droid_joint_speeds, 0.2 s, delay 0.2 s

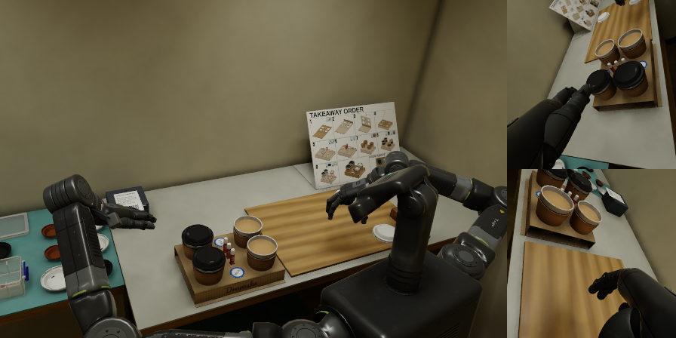R joints 106 78 -86 120 101 -63 -4, 420 -268 127, 0 0 -100, 69 72 0, 86, tips 15 -4 124, 23 97 125, 6 97 125, -10 40 66, -21 39 59. L joints 98 63 -58 71 110 -98 -47, 501 398 220, 0 0 -100, -43 90 0, 30, tips 56 -104 75, 26 -143 96, 4 -153 102, -18 -145 97, -40 -123 85. Torso joints 222. Base. Camera -311 611 933, 70 -49 -51, -54 -84 7

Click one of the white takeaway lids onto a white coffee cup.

[-0.14, 0.39, 0.06, -0.40, 0.33, -0.15, -0.82, 0.10, 0.000, 0.000, 0.000, 0.000, 0.000, 0.000, 0.000, 0.000, 0.000, 0.000, 0.000, 0.000, 0.000, 0.000, 0.000, 0.00, 0.00, 0.00, 0.00, 0.00, 0.00, 0.00, 0.70, 0.000, 0.000, 0.000, 0.000, 0.000, 0.000, 0.000, 0.000, 0.000, 0.000, 0.000, 0.000, 0.000, 0.000, 0.000, 0.000, 0.000, 0.000, 0.00]
